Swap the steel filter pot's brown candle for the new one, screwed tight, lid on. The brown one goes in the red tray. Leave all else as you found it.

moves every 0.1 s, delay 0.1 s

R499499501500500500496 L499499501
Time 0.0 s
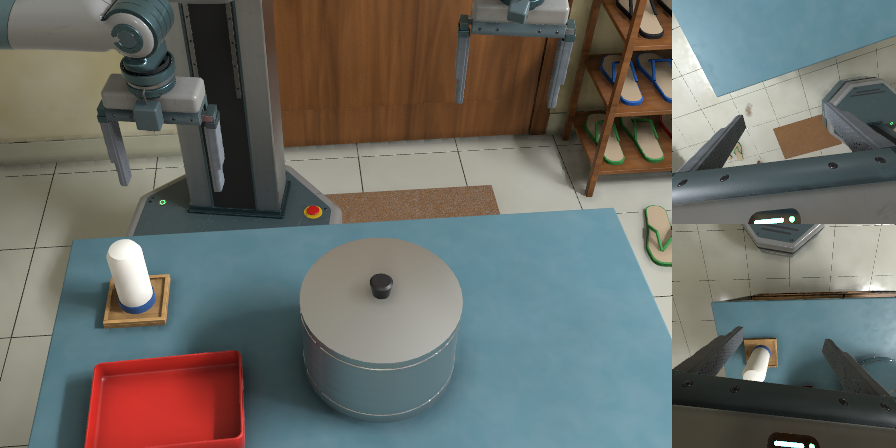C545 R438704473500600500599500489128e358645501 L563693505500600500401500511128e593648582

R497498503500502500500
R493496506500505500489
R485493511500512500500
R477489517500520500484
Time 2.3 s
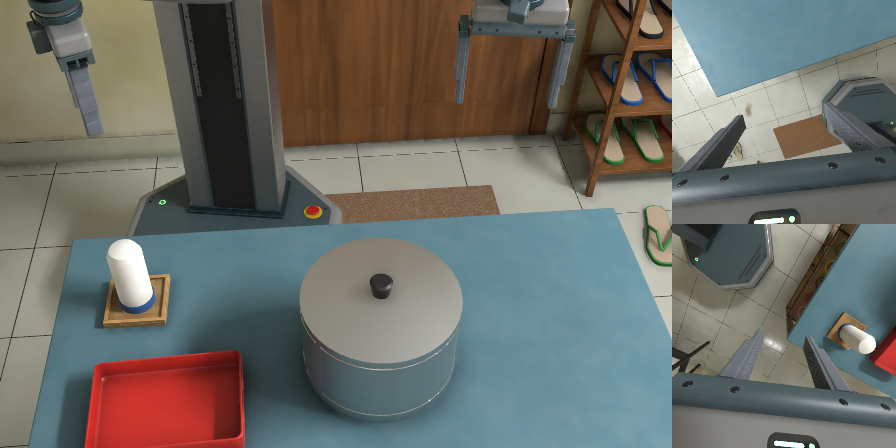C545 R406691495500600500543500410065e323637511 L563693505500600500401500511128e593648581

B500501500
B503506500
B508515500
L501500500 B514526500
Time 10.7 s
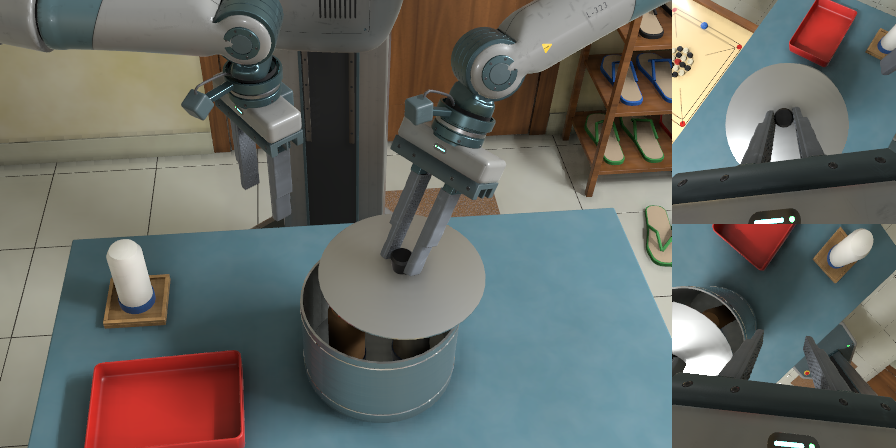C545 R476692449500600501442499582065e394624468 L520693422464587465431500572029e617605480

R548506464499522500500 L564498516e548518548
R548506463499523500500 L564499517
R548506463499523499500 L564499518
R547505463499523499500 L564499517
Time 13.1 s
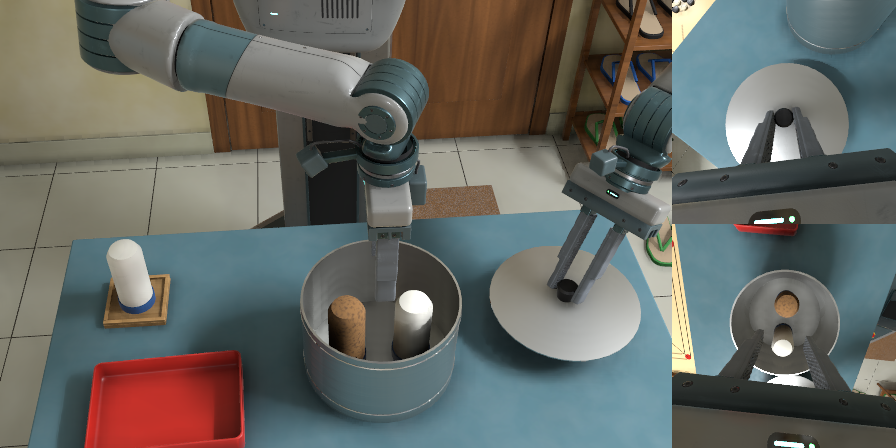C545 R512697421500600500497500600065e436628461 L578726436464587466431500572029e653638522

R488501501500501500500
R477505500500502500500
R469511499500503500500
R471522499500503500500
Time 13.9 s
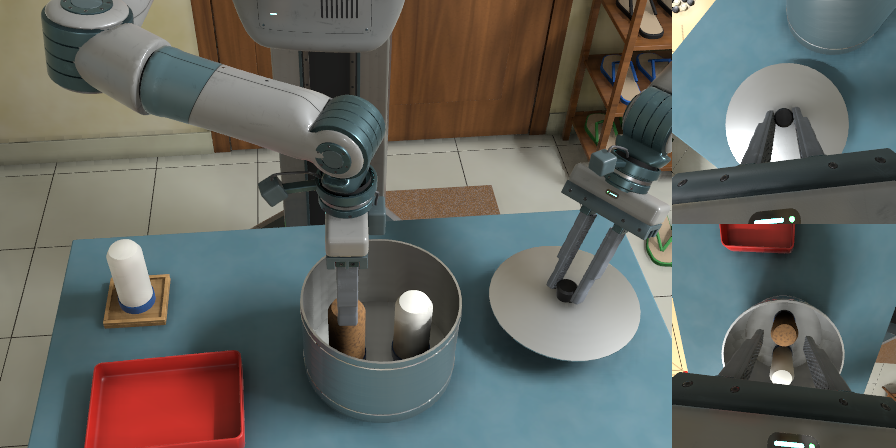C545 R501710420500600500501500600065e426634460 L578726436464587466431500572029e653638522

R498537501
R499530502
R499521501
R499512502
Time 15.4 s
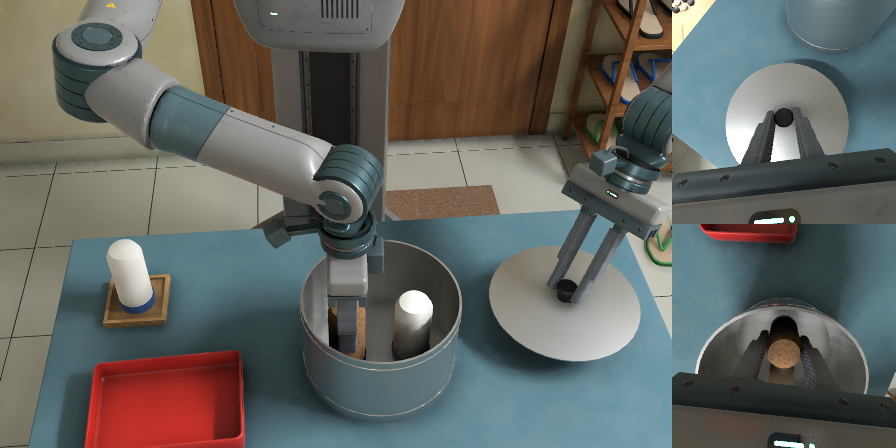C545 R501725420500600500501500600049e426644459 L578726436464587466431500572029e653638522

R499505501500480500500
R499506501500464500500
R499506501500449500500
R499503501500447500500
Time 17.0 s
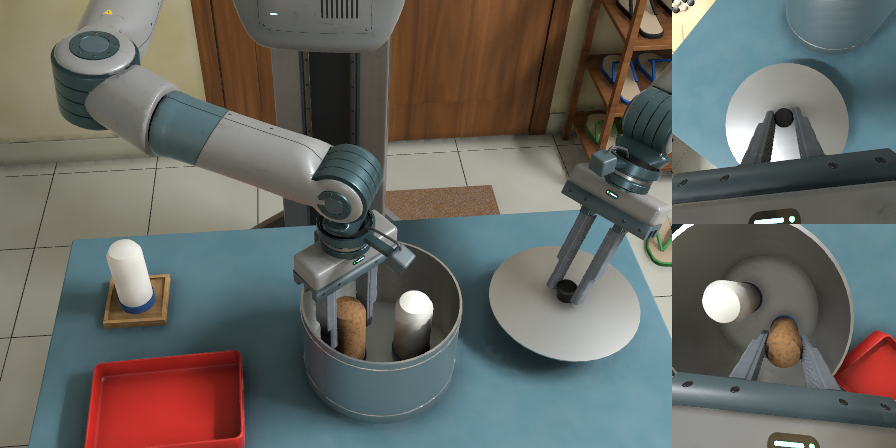C545 R501725420500600500428500430049e426646459 L578726436464587466431500572029e653638522

R500498502500431500500
R500498502500431500500
R500498502500431500500
R500498502500430500500
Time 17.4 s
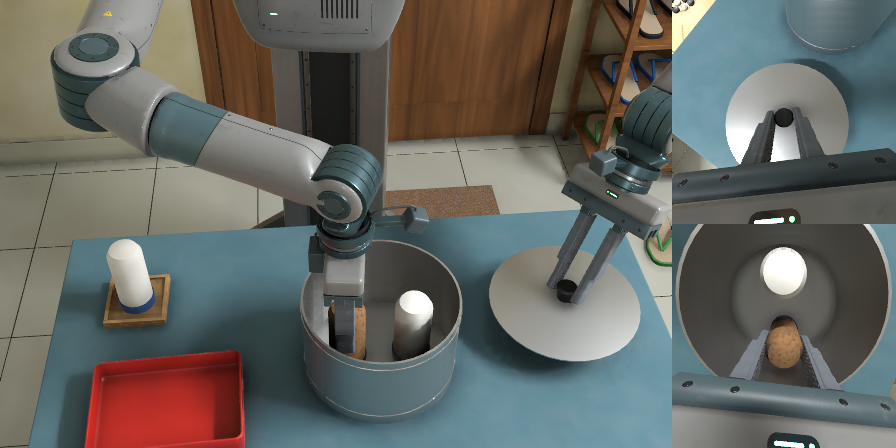C545 R501724420500600500493500400049e425647459 L578726436464587466431500572029e653638522

R500498502500430500500
R500498502500431500500
R500498503500431500500
R500498503500431500500
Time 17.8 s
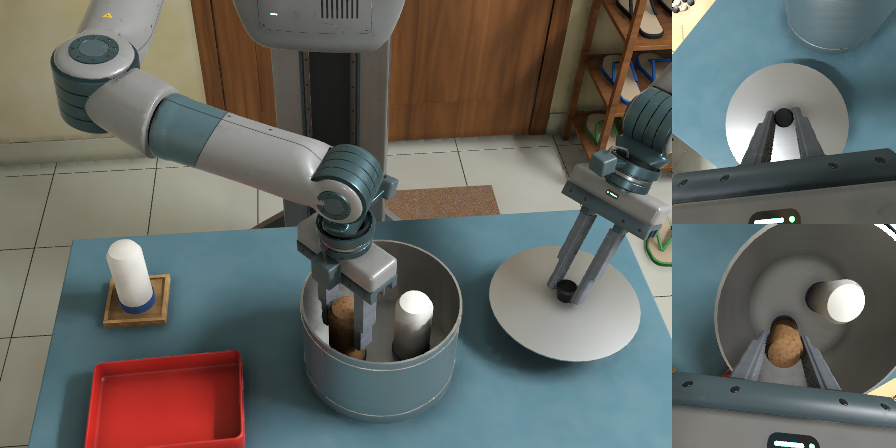C545 R501724420500600500570500429049e425648459 L578726436464587466431500572029e653638522

R500498503500430500500
R500498502500430500500
R500498502500431500500
R500498502500443500500
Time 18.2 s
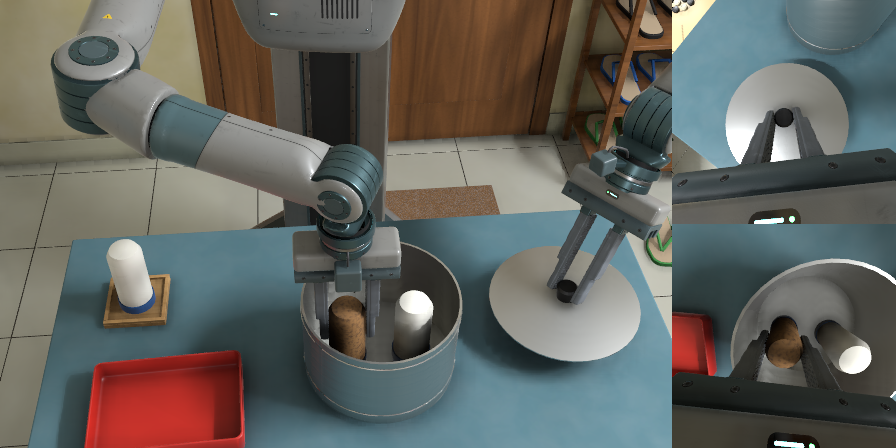C545 R501724420500600500600500504049e425648459 L578726436464587466431500572029e653638522

R499498502500466500500
R499498502500485500500
hold
hold
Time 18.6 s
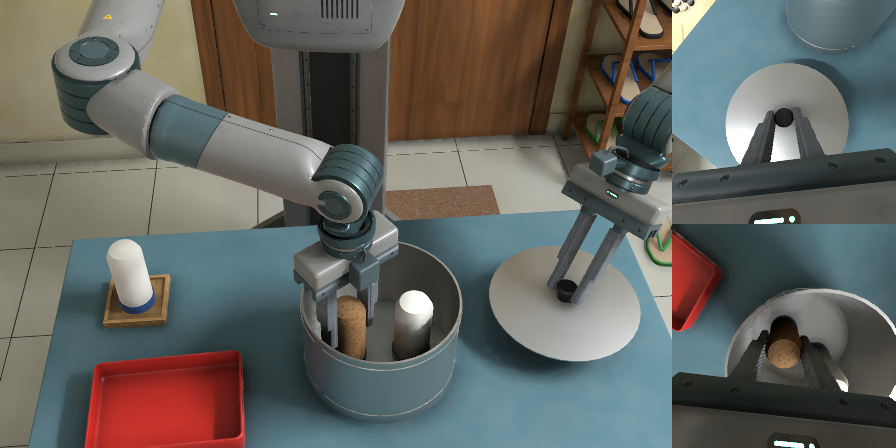C545 R501724420500600500579500561049e425648459 L578726436464587466431500572029e653638522

hold
R499498502500524500511
R499498502500547500500
R499498502500564500500
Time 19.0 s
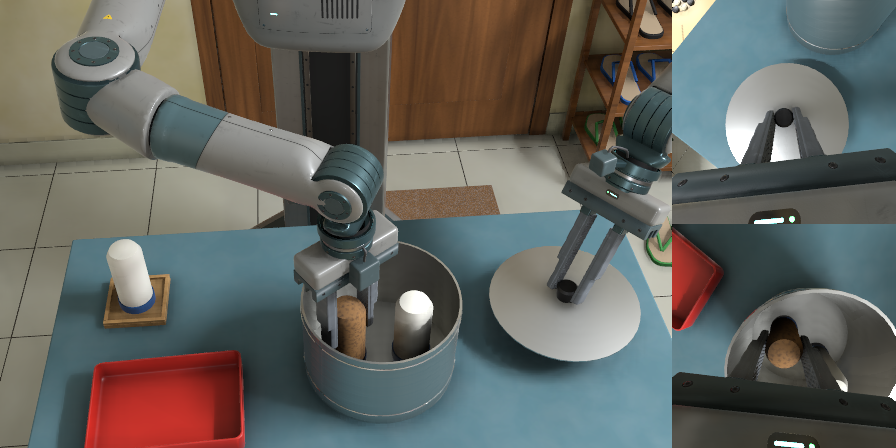C545 R501724420500600500582500557051e425648459 L578726436464587466431500572029e653638522

R499499501500568500500
R499500501500569500500e505497499
R499500501500569500500
R499499501500569500500
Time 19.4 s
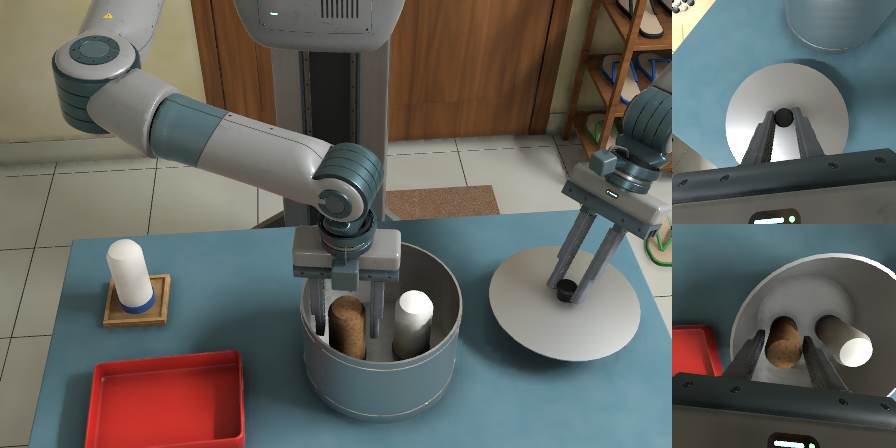C545 R501724420500600500600500492060e426648459 L578726436464587466431500572029e653638522

R499498502500569500500
R499498502500570500500
R499499501500570500500
R499499501499569500500
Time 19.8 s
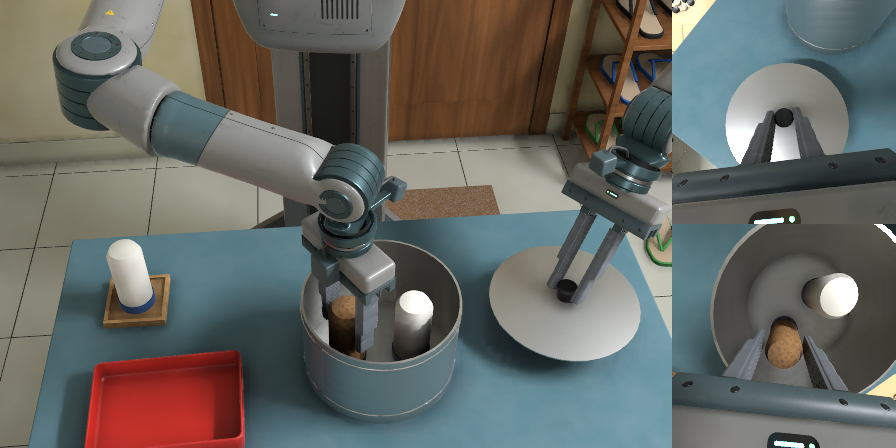C545 R501724420499600500561501421060e426647459 L578726436464587466431500572029e653639522

R499499501499569500500
R499499501499569500500
R499499501500569499500
R499499501500569499500
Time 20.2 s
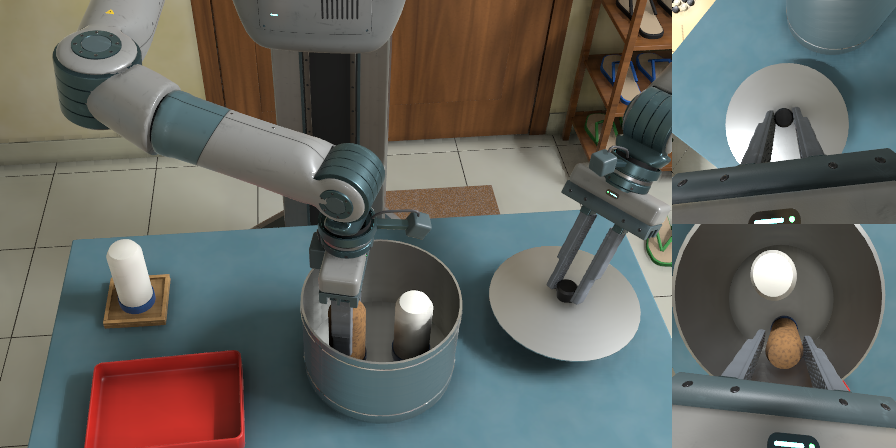C545 R501724420499600500471500404060e426646459 L578726436464587466431500572029e653639522

R499499501500569500500
R499499502500569500500
R500499502500569500500
R499499501500569500500
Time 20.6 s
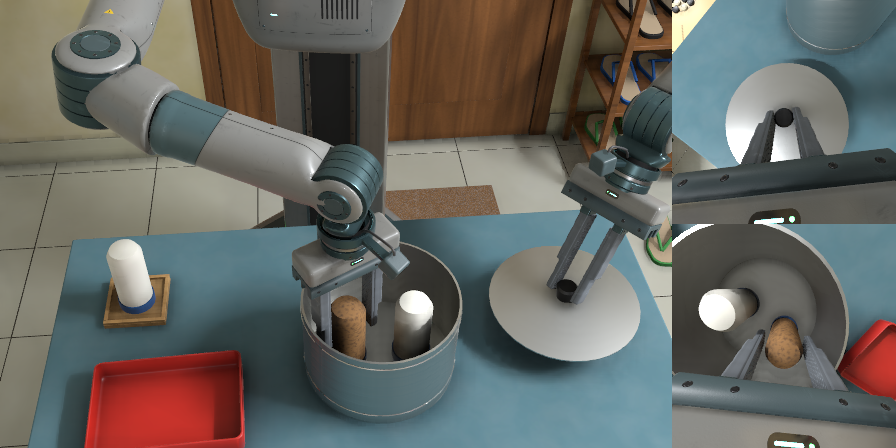C545 R501724420500600500415500448060e426646459 L578726436464587466431500572029e653639522

R499498501500569501500
R499498501500569501500
R499498501500569500500
R499499501499570500500
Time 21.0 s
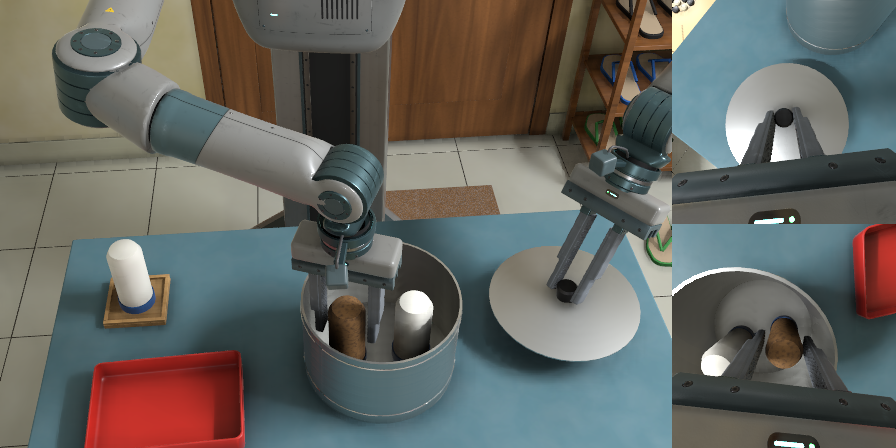C545 R501724420500600500408500538060e426645459 L578726436464587466431500572029e653639522

R499499501500562500460
R499499502500523500460
R500499502500478500460
R500499502500446500490
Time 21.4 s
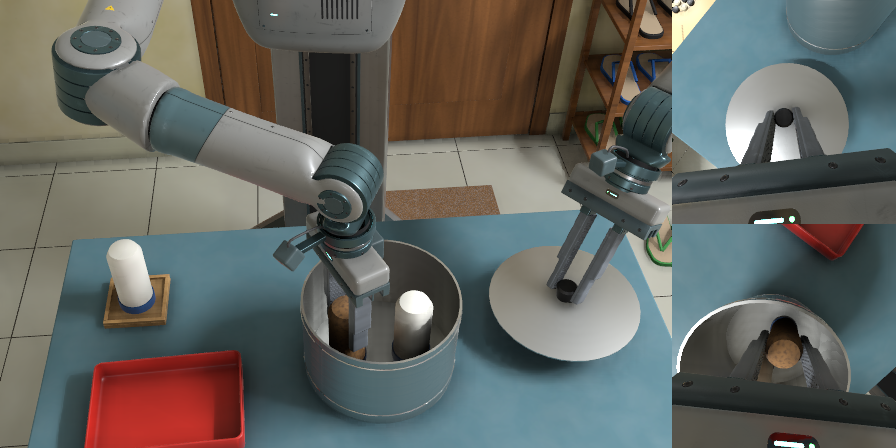C545 R501724420500600500452500588049e426645459 L578726436464587466431500572029e653639522

R500499502500434500490
R500499502500431500490
R499499502500430500500
R499499502500431500500
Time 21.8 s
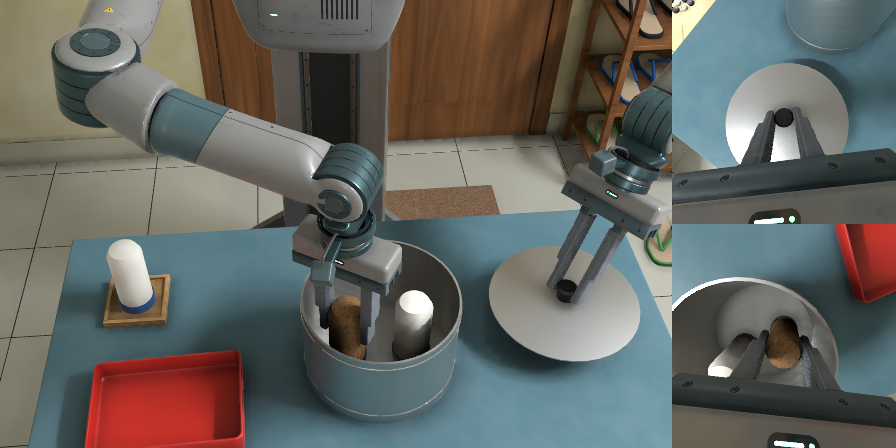C545 R501724420500600500407500537049e426646459 L578726436464587466431500572029e653639522

R499499501500431500500
R500499501500431500500
R500499502500430500500
R500499502500430500500
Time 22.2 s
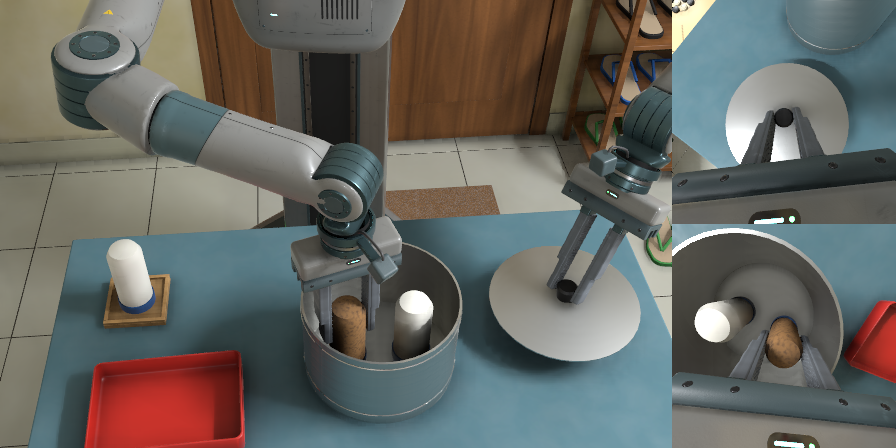C545 R501724420500600500410500456049e426647459 L578726436464587466431500572029e653639522

R500499502500431500500
R500499502500431500500
R500500502500431500500e503500500
R500500502500431500500
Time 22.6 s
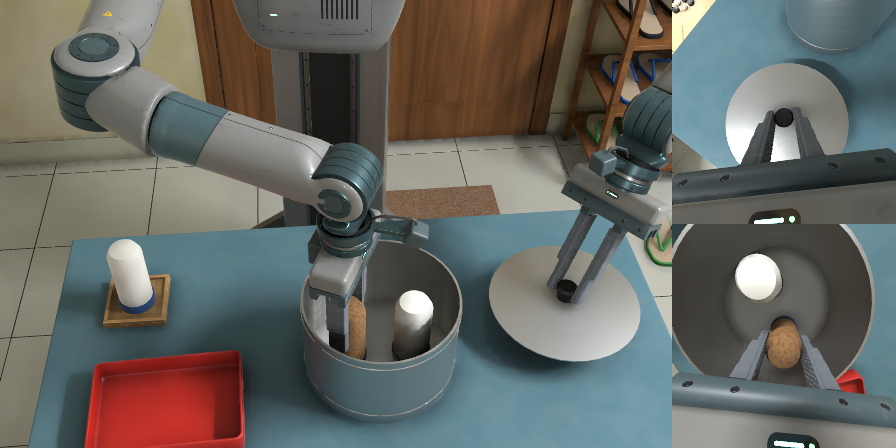C545 R501724420500600500473500404049e425647459 L578726436464587466431500572029e653639522

R500500502500431500500
R500500502500430500500
R500500502500430500500
R500500502500430500500
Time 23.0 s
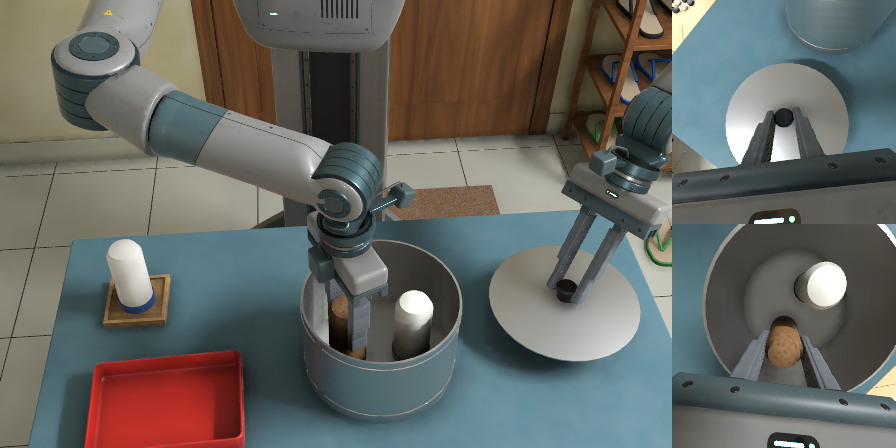C545 R501724420500600500553500415049e426647459 L578726436464587466431500572029e653638522

R500500502500431500500
R500500502500431500500
R500500502500431500500
R500500502500431500500
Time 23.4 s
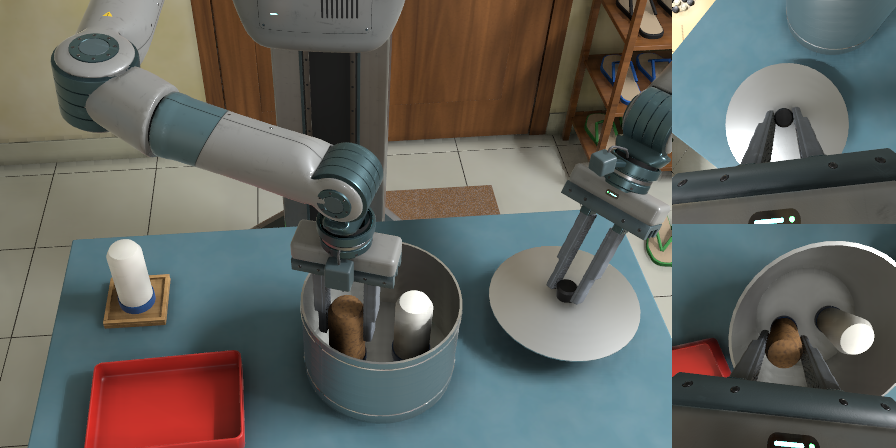C545 R501724420500600500596500473049e425647459 L578726436464587466431500572029e653638522

R500500502500434500500
R500500502500454500500
R500500502500476500500
hold
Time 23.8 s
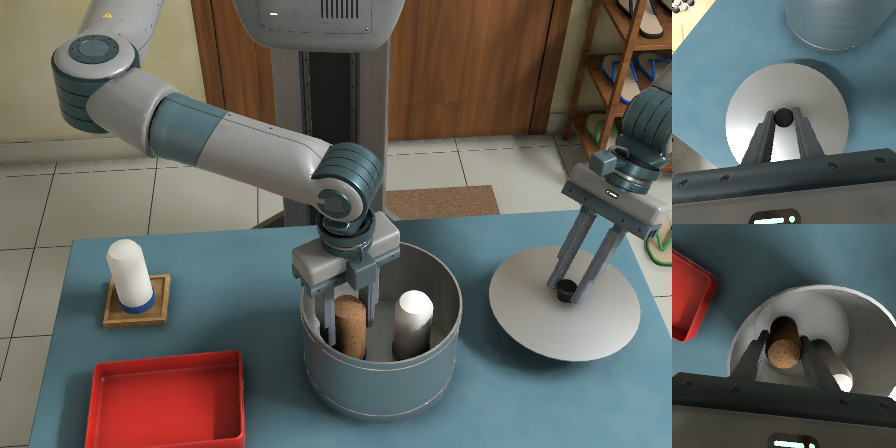C545 R501724420500600500583500556049e426648459 L578726436464587466431500572029e653638522

hold
hold
R499499501
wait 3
R499500502500523500511
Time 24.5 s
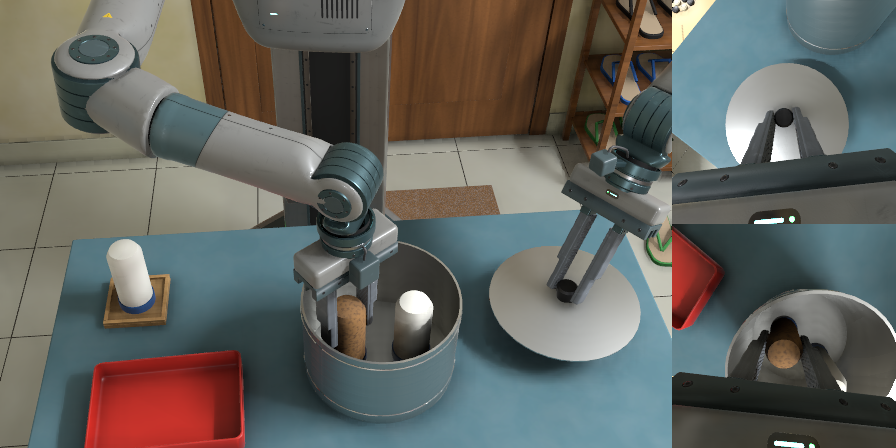C545 R501724420500600500579500561049e425648459 L578726436464587466431500572029e653638522

R499500502500547500500
R499500502500564500500
R499499501500568500500
R499499501500569500500
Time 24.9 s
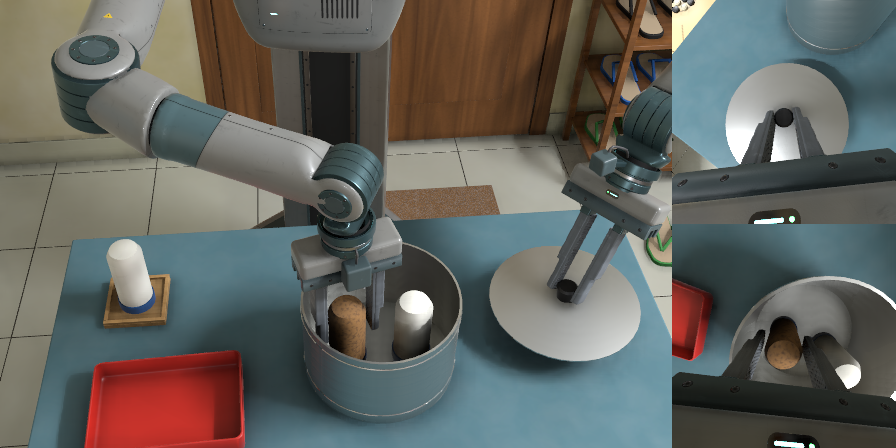C545 R501724420500600500595500532060e425648459 L578726436464587466431500572029e653638522

R499499501500569500500
R499499501500569500500
R499499501500569500500
R499499501500569500500
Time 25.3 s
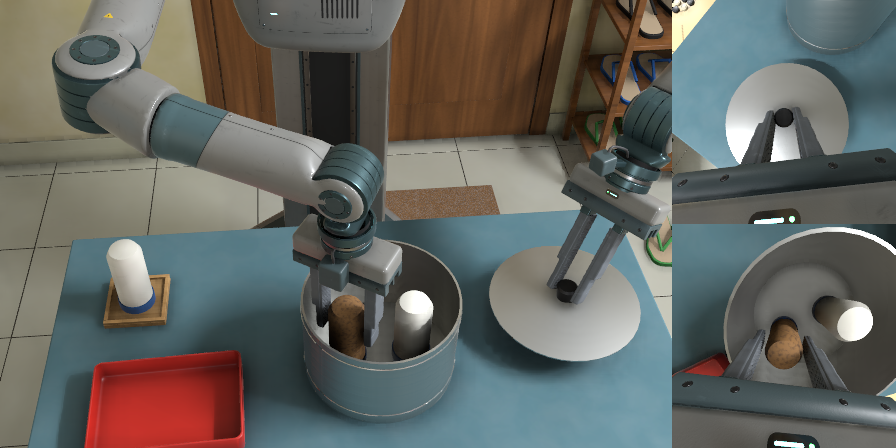C545 R501724420500600500582500443060e426648459 L578726436464587466431500572029e653638522

R499499502500569500500
R499499502500569500500
R499499501499570500500
R499499501499570500500
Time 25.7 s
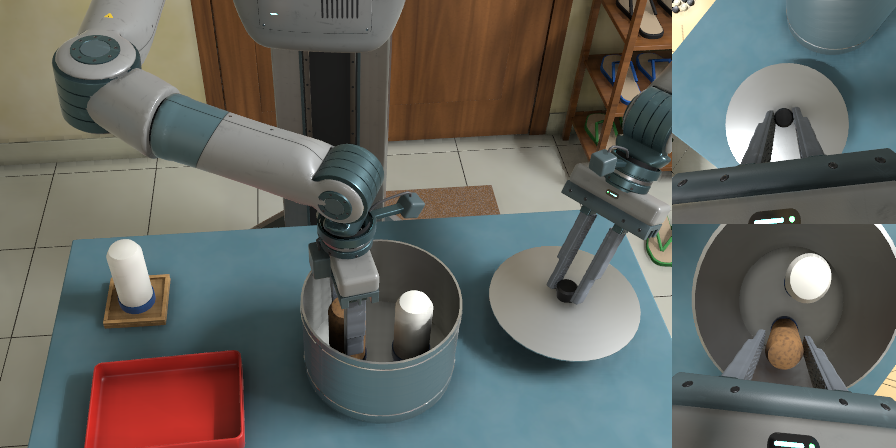C545 R501724420500600501513501401060e426648459 L578726436464587466431500572029e653638522

R499499501499569500500
R499498501500569500500
R499498501500569500500
R500499501500569500500e503497500
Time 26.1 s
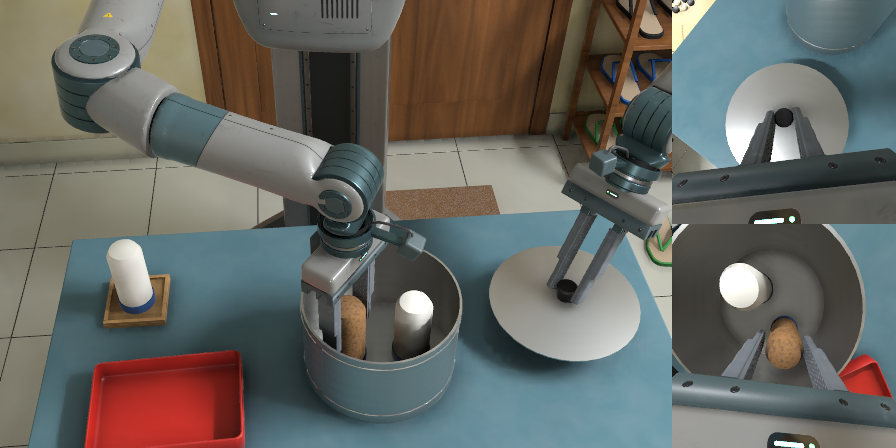C545 R501724420500600500435500424060e426648459 L578726436464587466431500572029e653638522

R500499502500569500500
R500499502500569500500
R499499501500569500500
R499499501499569500500
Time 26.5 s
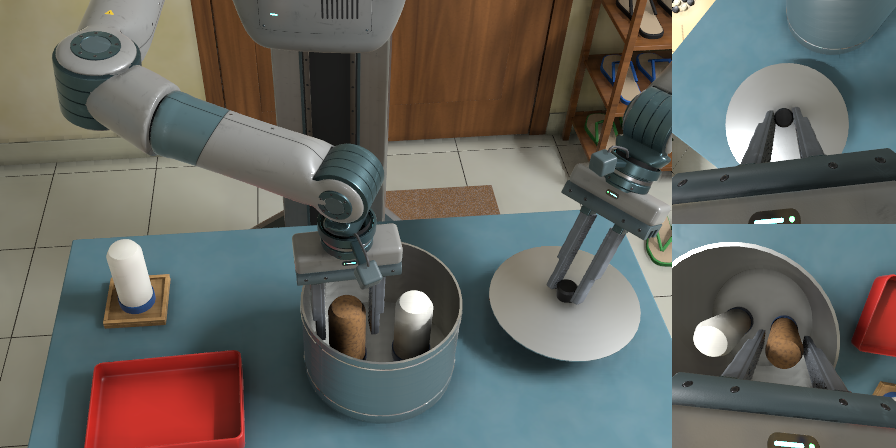C545 R501724420500600500400500498060e426647459 L578726436464587466431500572029e653638522

R499499501499569500500
R499499501500569500500
R499499501500562500460
R499499501500523500460
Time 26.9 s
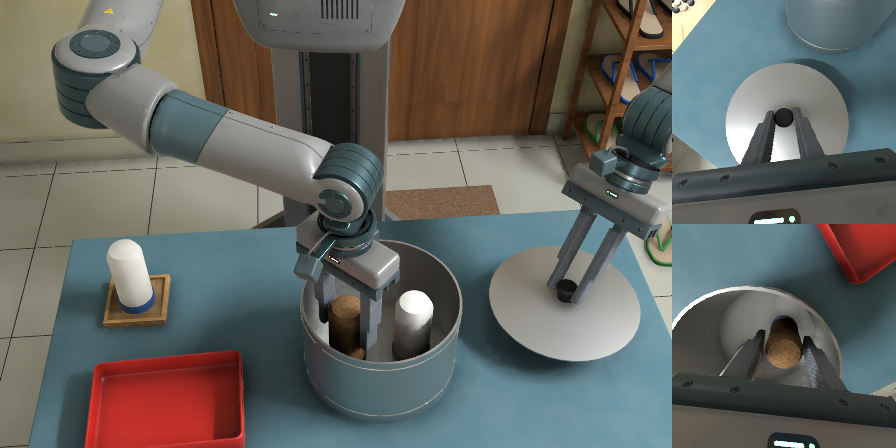C545 R501724420500600500431500573060e426646459 L578726436464587466431500572029e653638522

R499498501500478500460
R499498501500446500490
R499498501500434500490
R499498501500431500490
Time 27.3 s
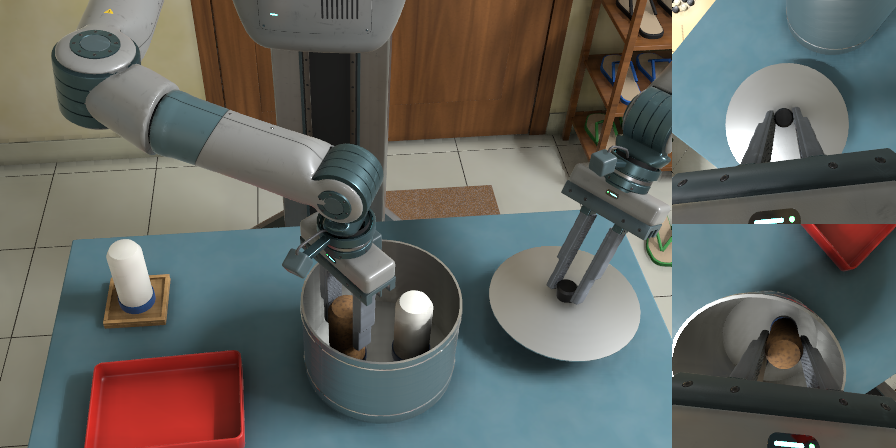C545 R501724420500600500430500571049e426646459 L578726436464587466431500572029e653638522

R499499501500431500500
R499499501500431500500
R499499501500431500500
R500499501500431500500
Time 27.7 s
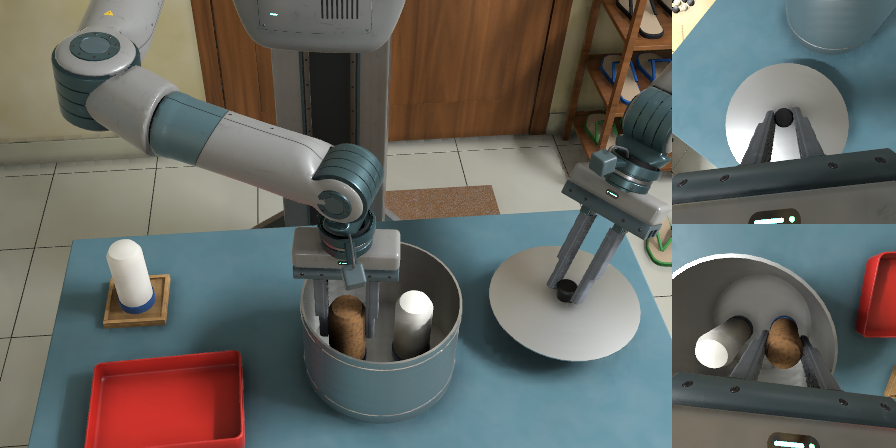C545 R501724420500600500400500496049e426647459 L578726436464587466431500572029e653638522

R500499501500431500500
R500499501500431500500
R500499501500430500500
R500499502500430500500
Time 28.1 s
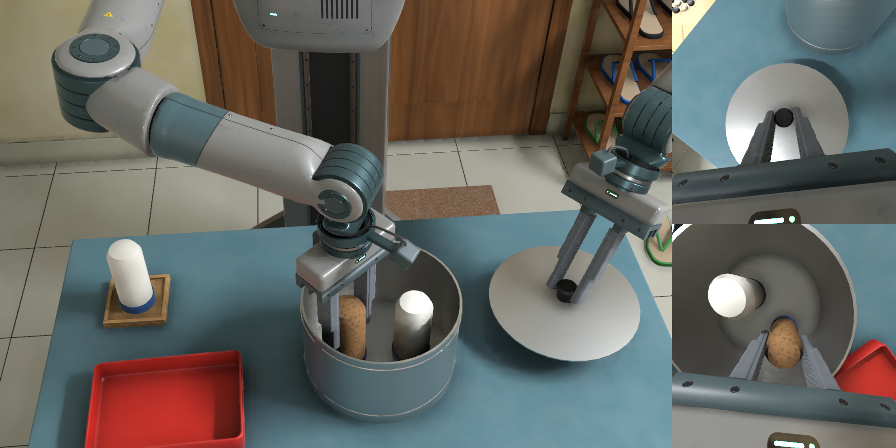C545 R501724420500600500428500430049e426648459 L578726436464587466431500572029e653638522

R500499502500430500500
R500499502500431500500
R500499502500431500500
R500499502500431500500
